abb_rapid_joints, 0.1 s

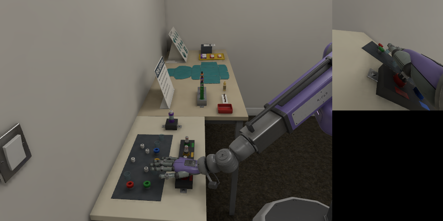R joints -38 61 108 -94 -31 109, 649 348 -8, 51 3 -86, 86 7 51, 26, tips 56 104 74, 27 141 92, 5 149 97, -18 142 92, -39 120 81. Torso joints 697. Base. Camera 423 1030 671, 28 -84 -46, -96 -29 -6
MoveAbsJ [-38.3,60.9,107.5,-94.1,-31.3,109.2], vmax, fine, tool0;
g_MoveTo 26.4;
Set_thumb [55.6,103.7,74.2];
Set_index [26.6,140.8,91.7];
Set_middle [4.7,149.3,96.7];
Set_ring [-17.5,141.8,92.5];
Set_little [-39.4,120.5,80.7];
Set_torso [697.3];
Set_base [0.0,0.0,0.0];

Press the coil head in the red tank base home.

MoveAbsJ [-38.3,60.4,111.1,-94.9,-31.3,110.1], vmax, fine, tool0;
Set_thumb [55.5,103.6,74.2];
Set_index [26.6,140.4,91.1];
Set_middle [4.4,149.0,97.3];
Set_ring [-17.5,142.0,91.9];
Set_base [0.1,-0.1,0.0];
